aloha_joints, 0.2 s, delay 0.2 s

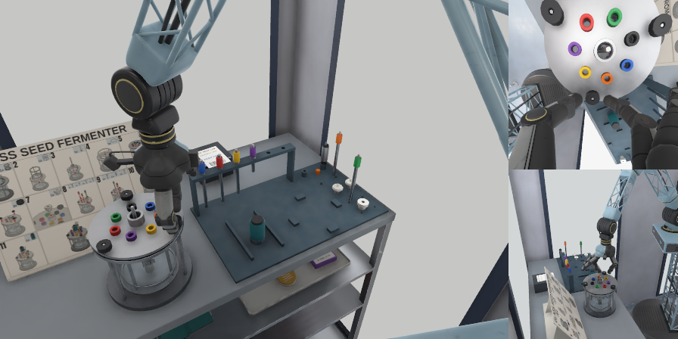R joints -24 34 17 112 -18 36 58, 553 369 204, 3 0 -100, 99 -10 3, 37, tips 0 -31 176, 30 125 157, 0 29 178, -30 125 157. Torso joints 647. Camera 2 285 690, 81 -12 -58, -16 -99 -1
[-0.421, 0.594, 0.289, 1.948, -0.310, 0.620, 1.017, 0.24, 0.000, -0.031, 0.176, 0.030, 0.125, 0.157, 0.000, 0.029, 0.178, -0.030, 0.125, 0.157, 0.647]

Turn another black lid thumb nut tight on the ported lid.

[-0.389, 0.611, 0.329, 1.951, -0.357, 0.613, 0.948, 0.24, 0.000, -0.032, 0.175, 0.030, 0.125, 0.157, 0.000, 0.029, 0.178, -0.030, 0.124, 0.158, 0.647]
